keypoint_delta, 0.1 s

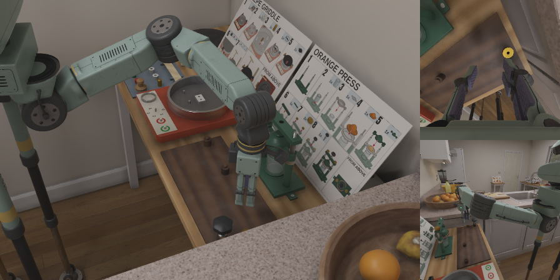R 98 823 767, 0 100 1, -18 0 -98, 48. Base. Camera 947, 1 65 76, 100 -1 0

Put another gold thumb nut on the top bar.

R501513479489500501510500499 B500500500
